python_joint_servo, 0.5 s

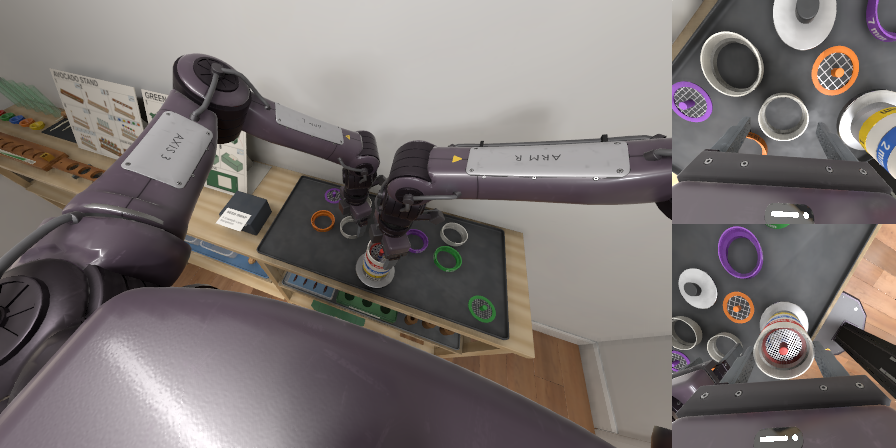R joints 104 11 -114 104 -66 8 63, 401 -1 145, 0 0 -100, -87 -50 0, 80. L joints 96 19 -125 83 -57 9 110, 513 112 61, 0 0 -100, -71 -71 0, 95. Torso joints 775. Base. Camera 119 24 672, 50 19 -84, 35 -94 0
right.servo_j([1.819, 0.187, -1.992, 1.822, -1.153, 0.142, 1.095])
right.gripper.move(0.080)
left.servo_j([1.671, 0.330, -2.184, 1.451, -1.002, 0.158, 1.923])
left.gripper.move(0.095)
torso.move(0.775)
base.move(0.000, 0.000, 0.000)

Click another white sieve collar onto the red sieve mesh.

right.servo_j([1.818, 0.191, -1.990, 1.828, -1.153, 0.139, 1.097])
right.gripper.move(0.071)
left.servo_j([1.673, 0.330, -2.183, 1.451, -1.004, 0.160, 1.923])
torso.move(0.773)
